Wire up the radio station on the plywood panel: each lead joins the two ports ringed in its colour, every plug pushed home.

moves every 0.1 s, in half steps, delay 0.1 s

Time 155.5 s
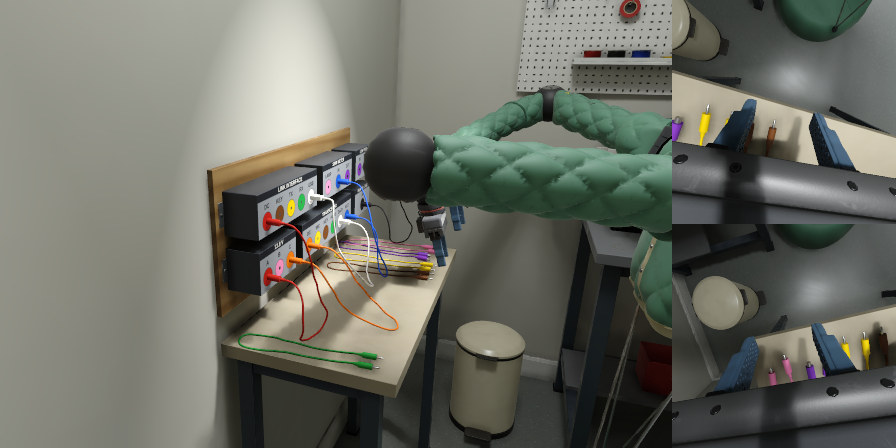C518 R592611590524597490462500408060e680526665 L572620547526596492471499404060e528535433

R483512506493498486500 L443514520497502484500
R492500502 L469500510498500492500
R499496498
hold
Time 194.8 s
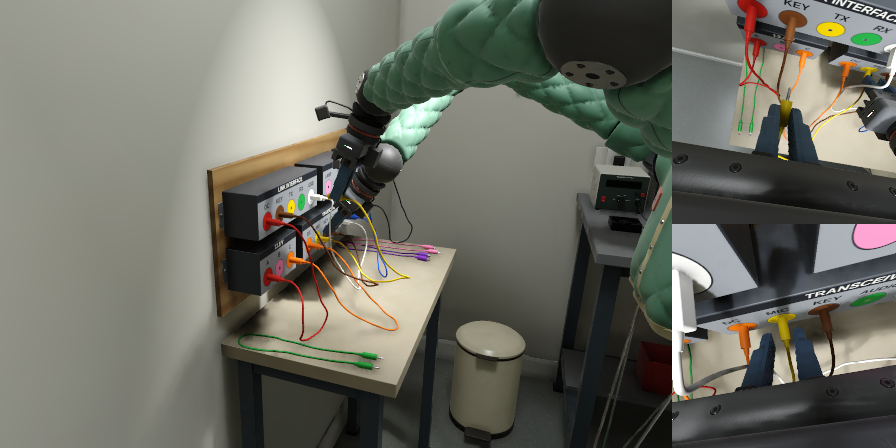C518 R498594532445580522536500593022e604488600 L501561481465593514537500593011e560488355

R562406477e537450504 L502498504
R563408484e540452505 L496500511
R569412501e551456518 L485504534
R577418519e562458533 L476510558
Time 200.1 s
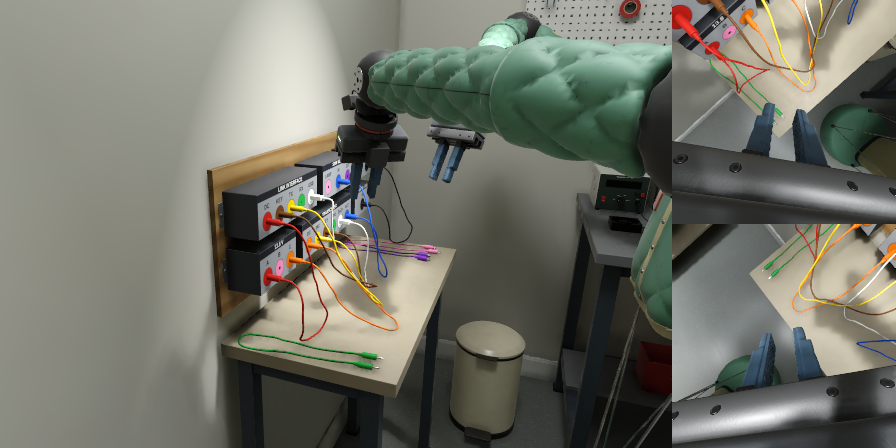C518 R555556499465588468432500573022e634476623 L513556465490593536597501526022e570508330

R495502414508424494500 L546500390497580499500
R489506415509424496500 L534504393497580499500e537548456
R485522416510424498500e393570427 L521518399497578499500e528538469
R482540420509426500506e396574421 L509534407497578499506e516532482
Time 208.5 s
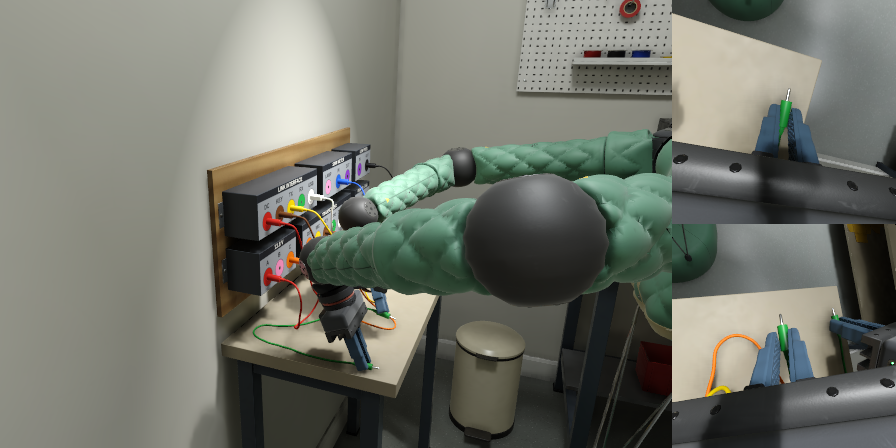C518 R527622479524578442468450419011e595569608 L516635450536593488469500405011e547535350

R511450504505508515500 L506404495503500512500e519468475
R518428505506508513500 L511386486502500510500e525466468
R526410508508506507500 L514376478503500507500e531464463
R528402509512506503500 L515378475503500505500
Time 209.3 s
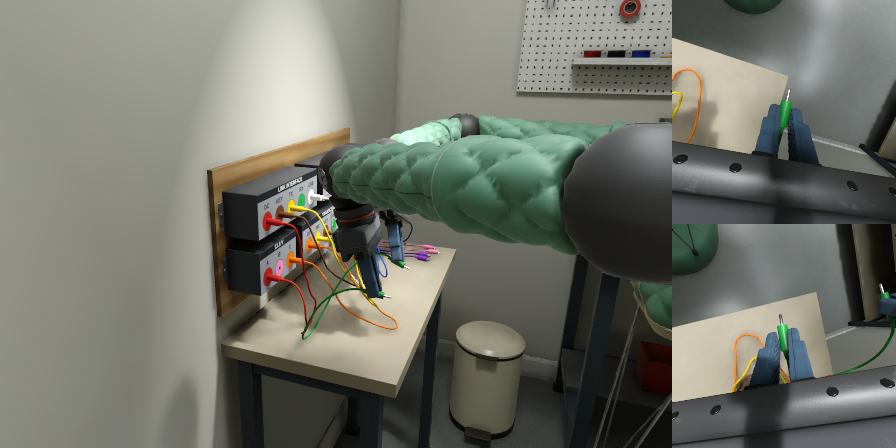C518 R534591481511587452462459417011e597542614 L519591442526596494473501404011e562521334

R511378506514554469500 L511378506498442492500e512472497
R508382503514562469500 L514386516499434489500e509472500
R506404504511566473500 L515408522501432488500e508478498
R508428507510570475500 L517430527504428489500e511486495
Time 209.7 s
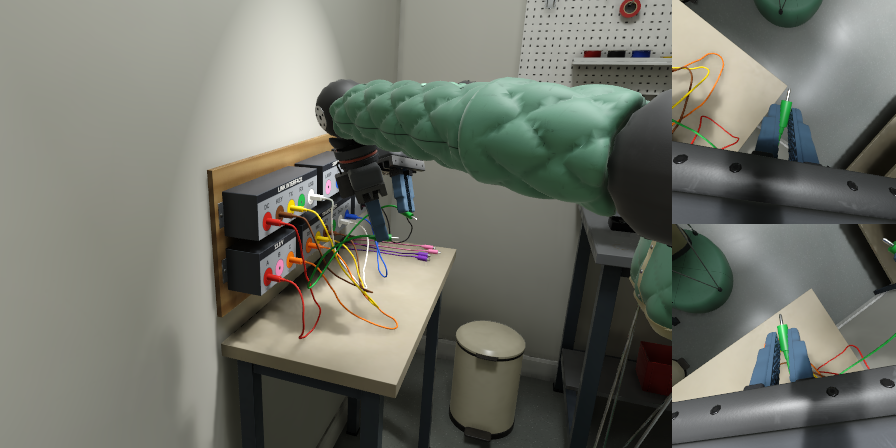C518 R536566482513589457427480435011e599519612 L521566443531595504513500401011e567514331

R511458515510572480500 L520460537505426491500
R516480524508574483500 L523482544505426491500
R518492538504574489500 L525492552506426493500e507500492
R521496545501576493500 L527496558506426495500e509496491
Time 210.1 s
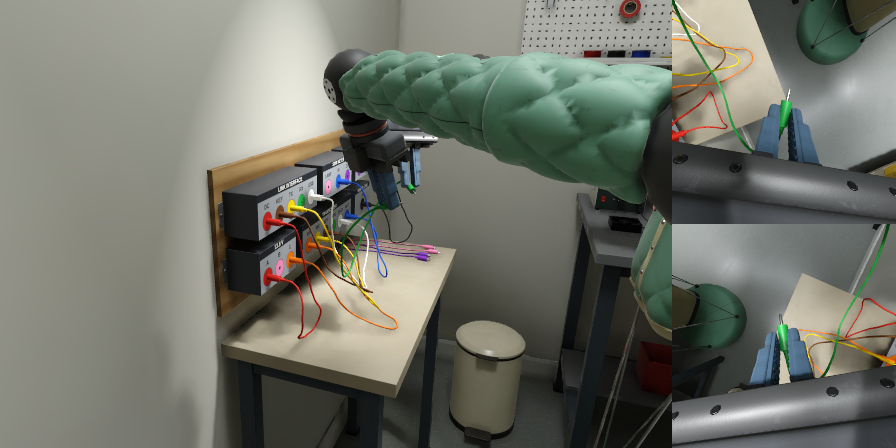C518 R538556484506591459403495475011e606503613 L524556449531593521557500418011e570513327

R524496551496576497500 L529496562505426497500e506494495
R525498552496576502500 L528496560505424497500e504488500
R523498553495576503500 L524498555504424498500e502478508
R521496554495578503500 L520498552500424500500e495468518
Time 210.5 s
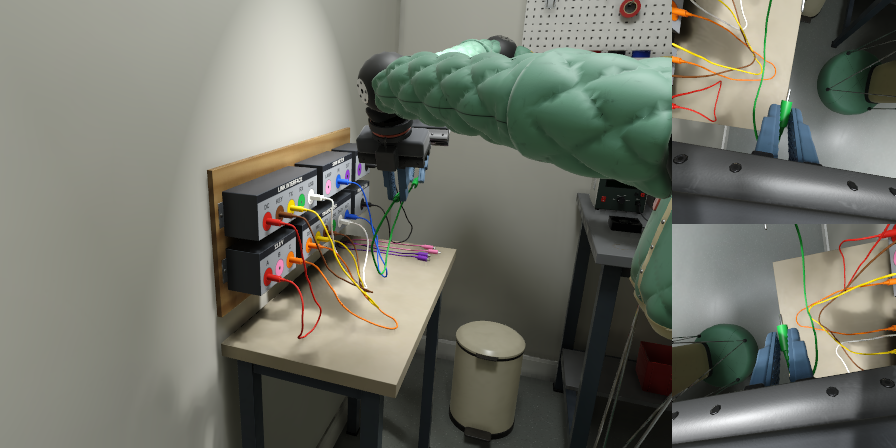C518 R542556496484591461407500537011e621489622 L530556463514590540594500467011e573511325

R516496561495576504500 L512498554498426501500e486454535
R511498575494578507500 L505496557498424501500e480438551
R508498587495576509500 L499496563497424499500e474422572
R503498596496574511500 L492496568496426500500e469412590
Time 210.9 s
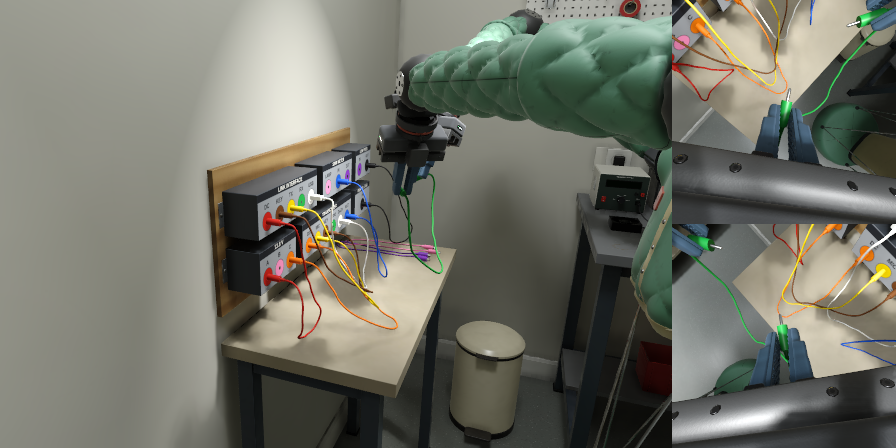C518 R545556509461588473443500582011e638473623 L532556475490591541597500523011e572500331

R496506604496576511500 L483498572495424498500e460418607
R489518604499576512500 L473500570496426497500e450446614
R477532601502576510500 L458504571498426496500
R464546592502574508500 L443508567499428498500
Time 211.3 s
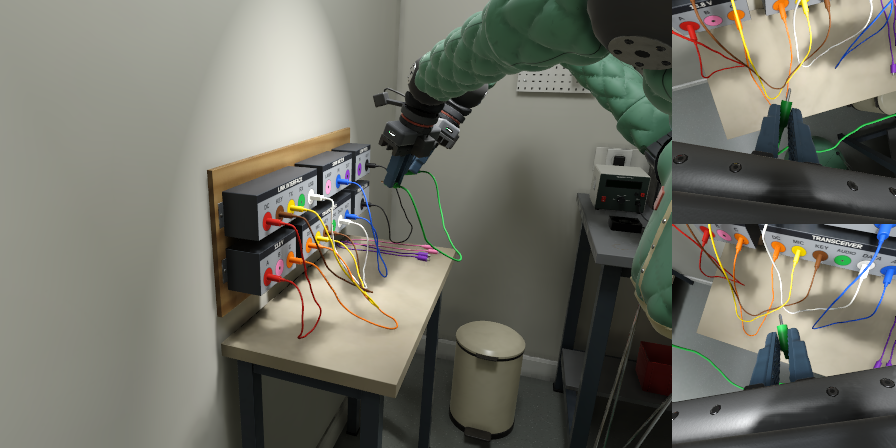C518 R544558531445583496494501600011e648462622 L528556490473592528571500571011e565484352

R449566570503556505500e431522471 L431512555498446501500
R438584547502532504500e414540472 L426516544500468500500
R435596531501514502500e411558484 L427518532500486500500
R437598525e418570494 L437518525
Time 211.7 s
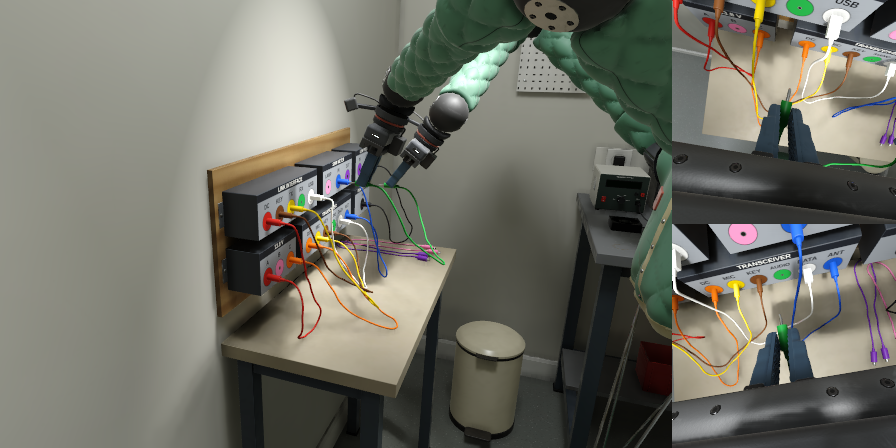C518 R533572546445581520534500594011e638465616 L513560502466593514537500593011e557477374

R440596524e420578494 L447524523
R442592523e428582501 L454530519
R452576520500500500500e440598519 L466542516
R467554514e460604537 L479546512
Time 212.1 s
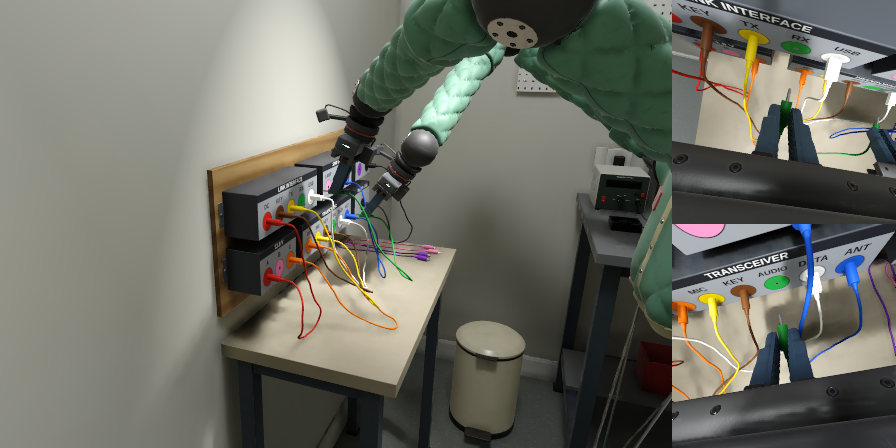C518 R519593552445581521536500593011e623478615 L499566507465593513536500593011e552480381

R485526509e476574529 L492528506
R497506504e485536511 L501506502
Re488516499
hold
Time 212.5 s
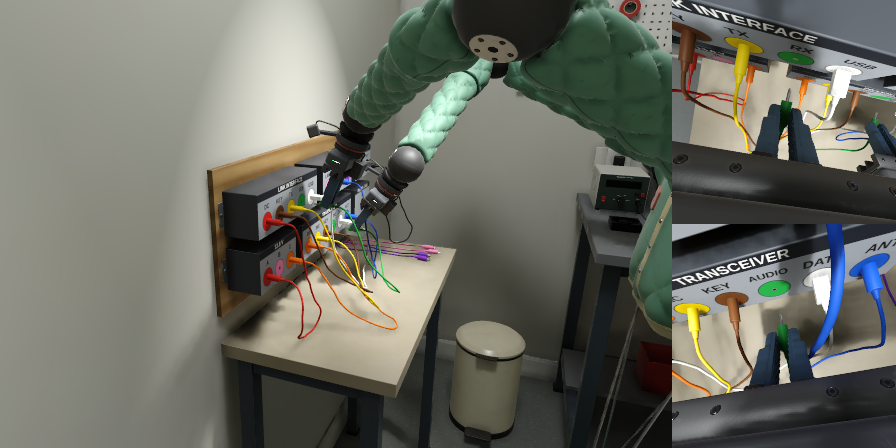C518 R513600554445581521536500593011e619491621 L496573508465593513536500593011e549483384

hold
hold
R499502503 L501500502
L501500502
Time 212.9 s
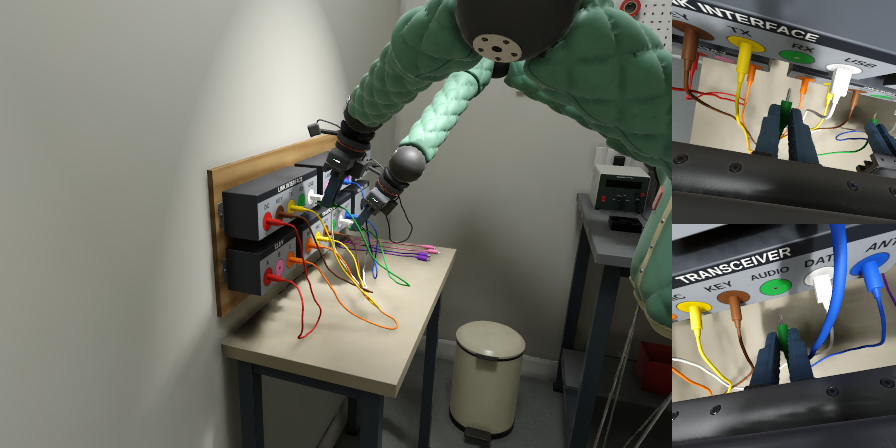C518 R514600553445581521536500593011e619491621 L496572508465593514536500593011e549483384

R503498501
hold
hold
R492496506e489534510
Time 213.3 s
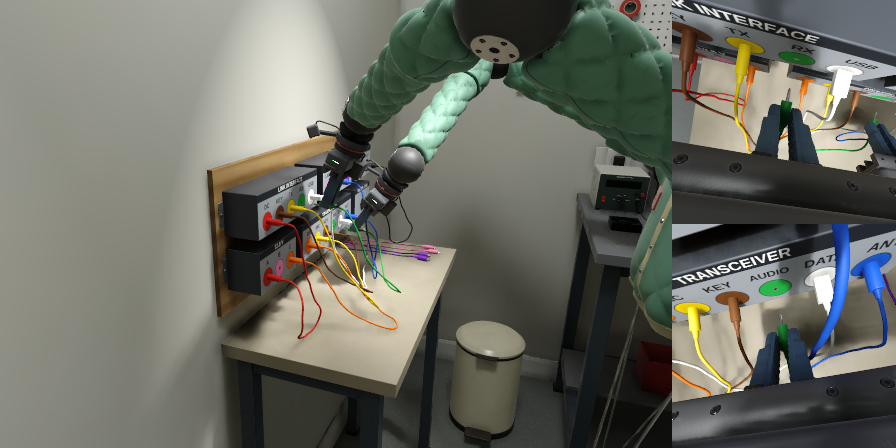C518 R513601553445581521536500593011e619491621 L496573508465593513536500593011e549483384

R479496512e489552519
R476498514500500500500e488542512
R477498513
R482494509
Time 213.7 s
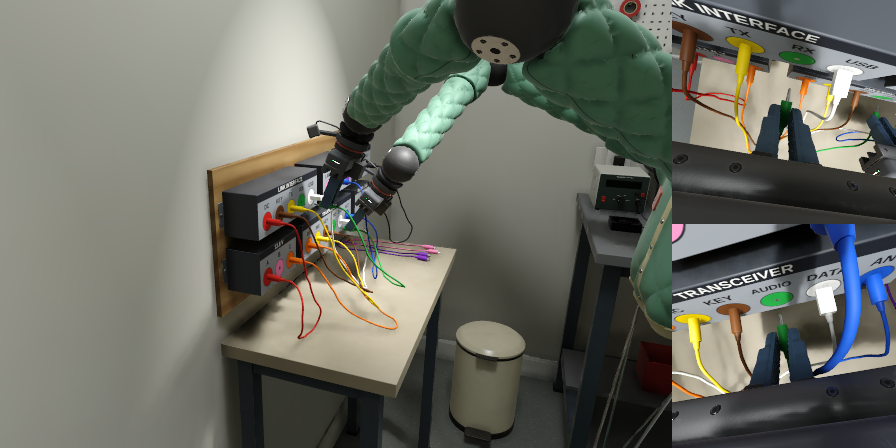C518 R509601555446581521536500593011e618497624 L496573508465593513536500593011e549483384

R486494507
R487496506
R489498505
R488498508
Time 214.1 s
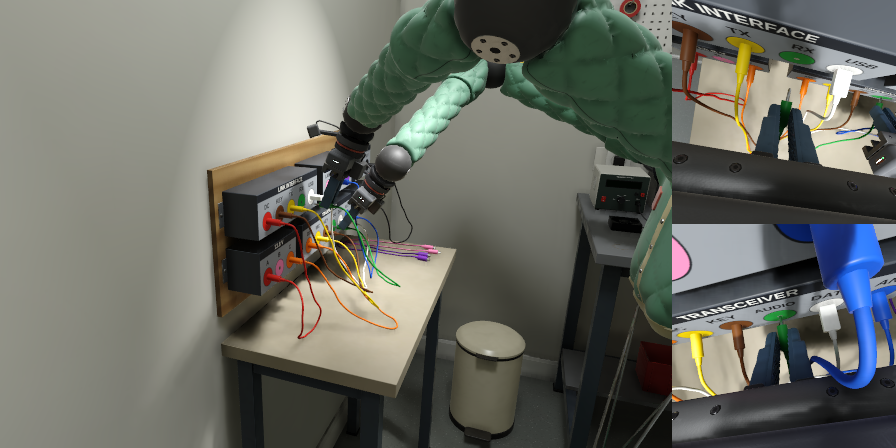C518 R505600557445581521536500593011e618498624 L496573508465593514536500593011e549483384

R486498509
R486498509
R485498509
R486498509
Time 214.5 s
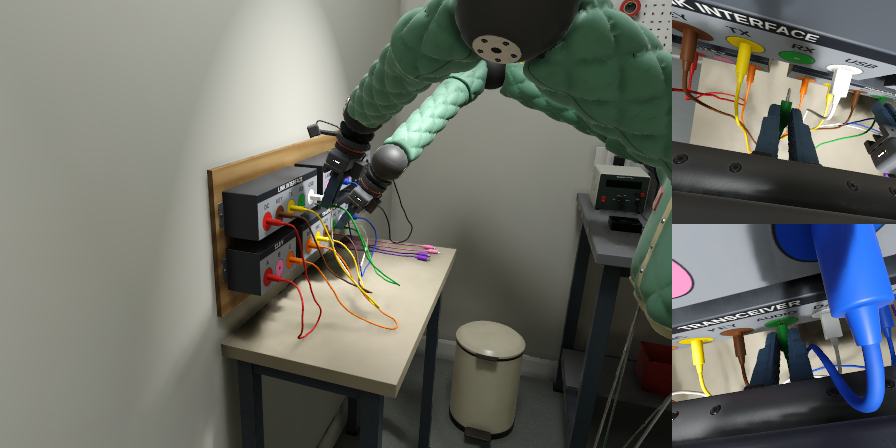C518 R504600557446582521536500593011e617499623 L496573508465593513536500593011e549483384

hold
hold
hold
R497498504
R501498502501500502511
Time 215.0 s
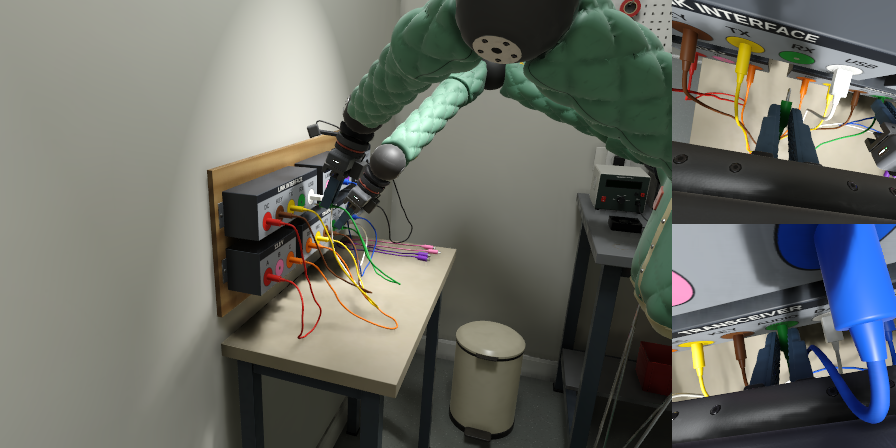C518 R503600558446582521536500593011e617499623 L496573508465593513536500593011e549483384

R503498501
hold
hold
L503494501
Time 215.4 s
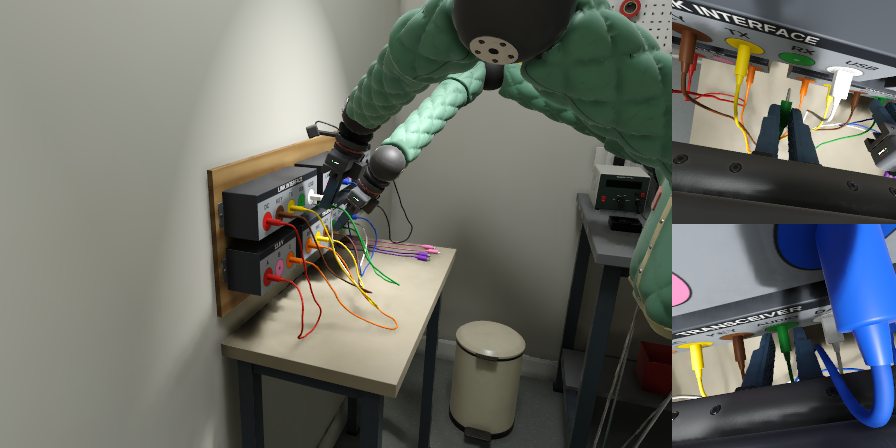C518 R503601558446581521536500593022e617499623 L496573508465593513536500593011e549483384

L492494506
R503498501 L479496512
L475498512
L476498511
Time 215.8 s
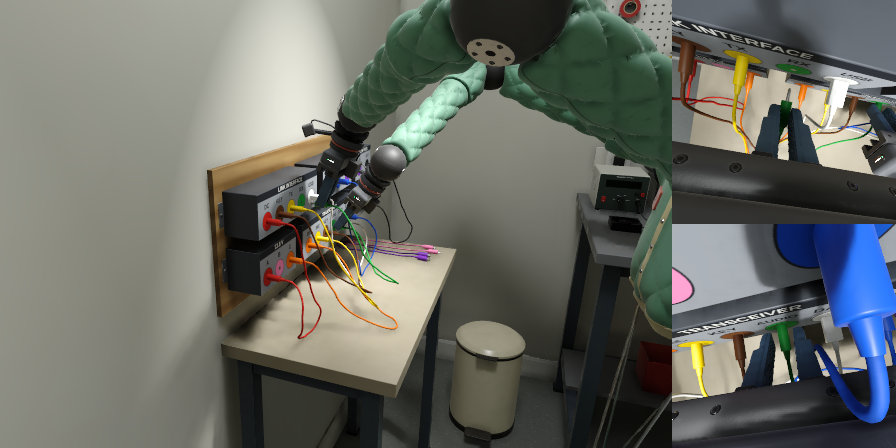C518 R503600558446581521536500593022e617499623 L493573509465593513536500593011e548484385

L483496510
L486496509e490508525
L489496505
L489496505
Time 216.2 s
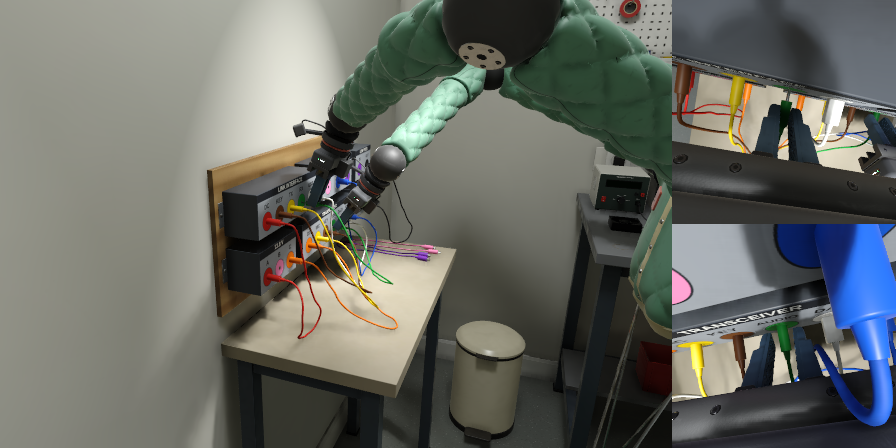C518 R503601558446581521536500593022e617499623 L488573511465593513536500593011e547485388

L487498506
L486498507
L486498507
L482498509
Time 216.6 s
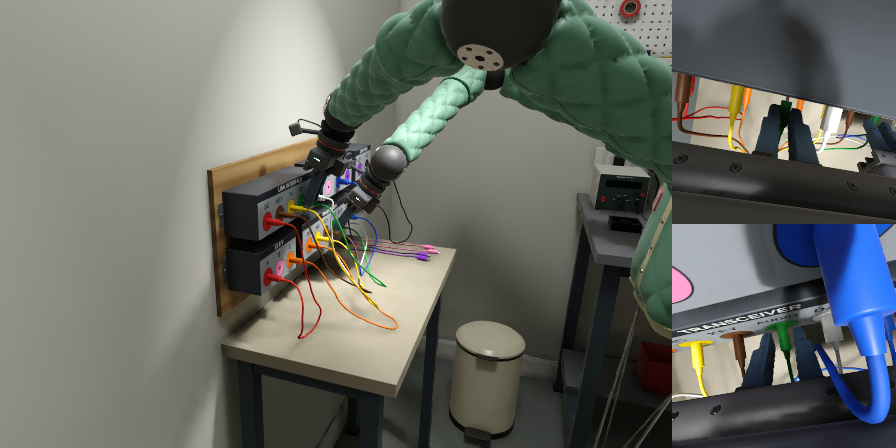C518 R503600558446581521536500593022e617500623 L487573512466593513536500593011e546485389

hold
hold
hold
hold
hold
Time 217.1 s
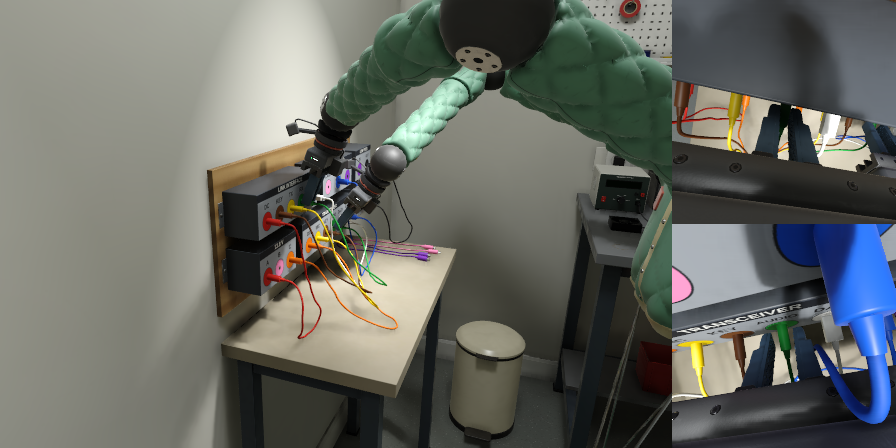C518 R503601558446581521536500593022e617500623 L485572512467593513536500593011e546486390

R503496501
Re493502494
hold
hold
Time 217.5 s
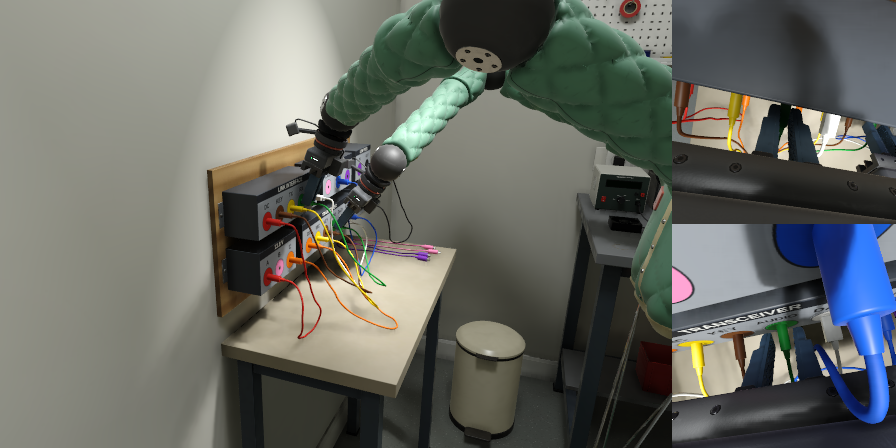C518 R503600558446581521536500593022e617499623 L485572512467593513536500593011e546486390

hold
L495498504
L501498502502500504511
L503498501
hold
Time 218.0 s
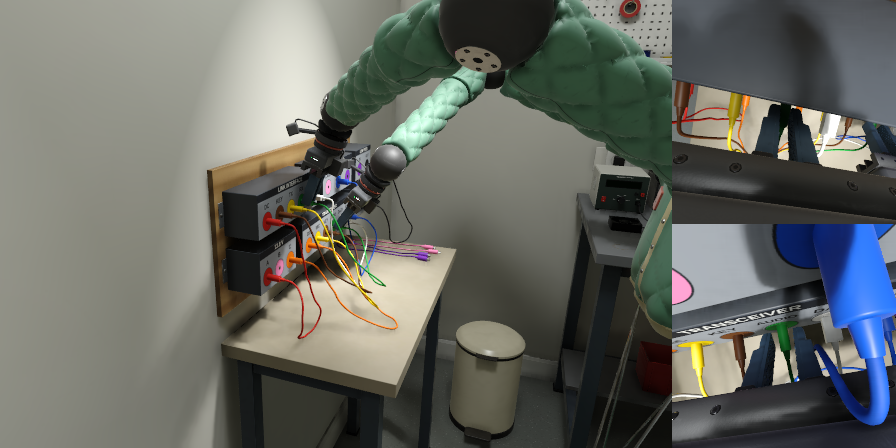C518 R503601558446581521536500593022e617499623 L485572512466593513536500593011e546486390

hold
R508490498 L508488498
R521470492 L515466495
R538446487 L524442491501504502500
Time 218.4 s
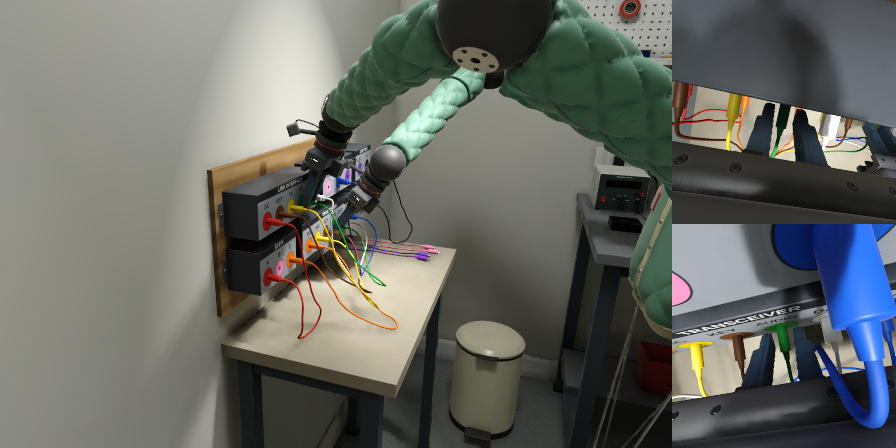C518 R503600558446581521536500593022e617498623 L485572512465593513536500593022e546485389

R555420481e529460504 L543434484501518502500e513488472
R566404476e538448502 L560444478500536500500e514500456
R569392472e543446502 L577460471500550500500e510518438
R567394473500498500500e547452506 L589478465499560498500e509534425
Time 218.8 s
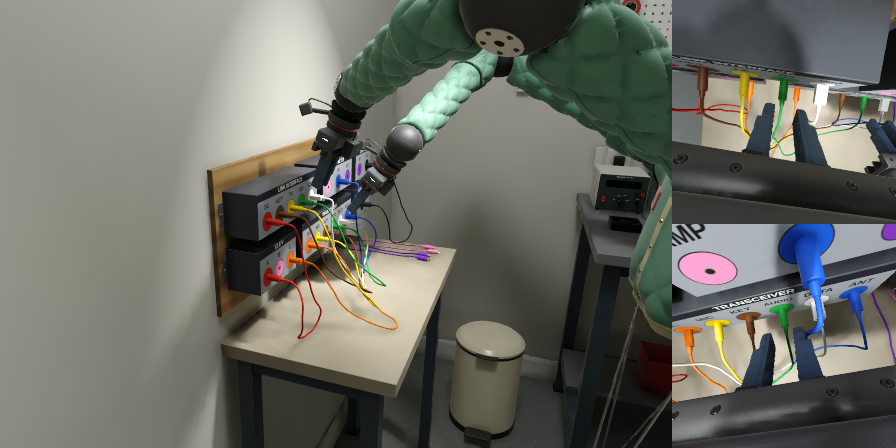C518 R514585554445581521536500593022e625488625 L494561509467592518548500588022e551481381

R570406476500484500500e559462521 L606486461499570498500e511542420
R577428481499466498500e572482539 L619490466499576498500e511550424
R593442500499448494500e598506567 L630492485499578498500e503544450
R606452519498436492500e620530585 L635494509497578499500e493532481
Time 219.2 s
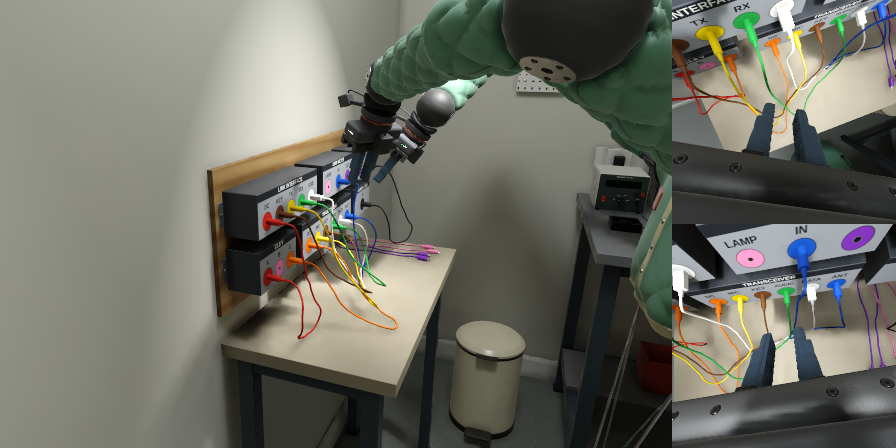C518 R529565548443581514524500597022e640479630 L516557501480593532585500553022e555489362

R613464538499432489500e629550592 L632494531497576499500e483522510
R608476546501432488500e621564583 L622496542499568498500e473516532
R603482553501432488500e615574574 L612498551499566498500e467512553
R598488558503432488500 L604498557499564498500e462508573
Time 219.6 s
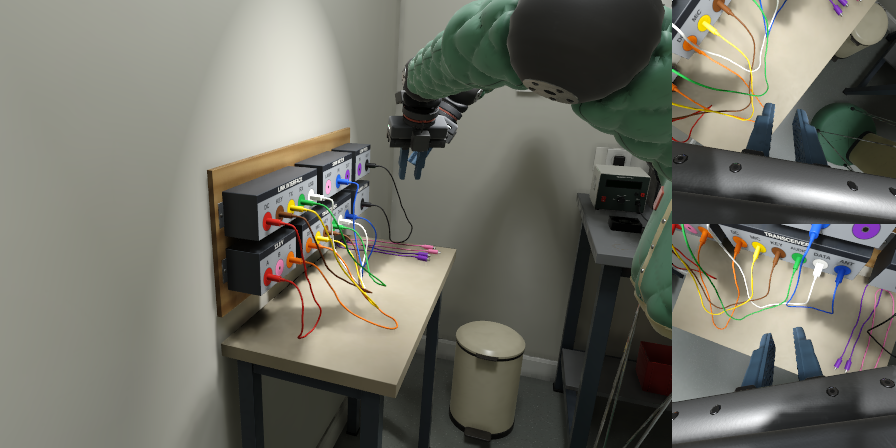C518 R552557555448585489477499597022e668487649 L543556506499593537600501502022e554492361

R594496564505432487500 L597504565499560498500e458508590
R591504572507430488500 L592510574499562498500e455510605
R589516582508428489500 L589520582499564498500e450518623
R581528588511424490500 L580532590500564500500e449528637
